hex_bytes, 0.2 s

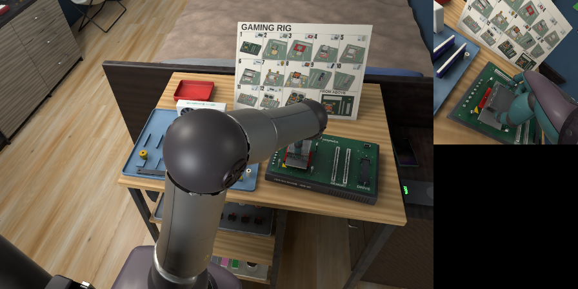R 175 667 595, 0 100 0, 33 0 94, 34, tips 15 14 124, 15 80 125, 6 45 62, -10 43 56, -22 42 51. Base. Camera 774, -6 73 68, 100 8 0

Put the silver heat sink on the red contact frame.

809803822800800800CDB800800800800800800800800800800800800800800800800800800
